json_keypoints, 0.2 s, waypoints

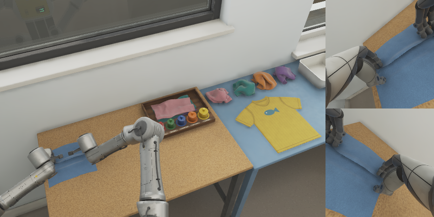R 719 -87 18, -6 0 -100, 100 1 -6, 33, tips 14 26 134, 25 75 136, 7 76 135, -11 76 132. L 716 96 18, -7 0 -100, -100 -1 7, 35, tips 14 -26 135, 25 -78 136, 7 -77 135, -12 -76 132. Base. Camera -284 -140 1338, 64 -24 -73, -37 -93 -2
{"right": {"points": [726.3, -86.7, 137.9, 692.6, -87.2, 19.7, 745.9, -86.6, 16.6], "thumb": [14.5, 25.9, 134.4], "index": [24.5, 75.5, 135.5], "middle": [6.5, 75.5, 135.0], "ring": [-11.2, 76.4, 131.6]}, "left": {"points": [723.9, 96.0, 138.0, 688.3, 95.6, 20.1, 743.5, 96.1, 16.4], "thumb": [14.4, -25.7, 134.5], "index": [24.9, -77.6, 135.6], "middle": [6.6, -76.9, 135.4], "ring": [-11.7, -76.4, 131.7]}, "base": [0.0, 0.0, 0.000]}

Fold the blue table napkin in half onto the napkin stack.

{"right": {"points": [721.7, -87.1, 138.9, 692.5, -87.5, 19.4, 746.8, -86.9, 18.4], "thumb": [14.4, 25.6, 134.4], "index": [24.5, 76.7, 135.9], "middle": [6.5, 75.9, 135.1], "ring": [-11.2, 76.5, 131.6]}, "left": {"points": [718.7, 96.4, 139.0, 688.7, 95.9, 19.6, 744.1, 96.6, 18.5], "thumb": [14.4, -25.4, 134.6], "index": [24.9, -77.1, 135.5], "middle": [6.3, -76.1, 135.3], "ring": [-11.6, -76.5, 131.7]}, "base": [0.1, 0.1, 0.000]}
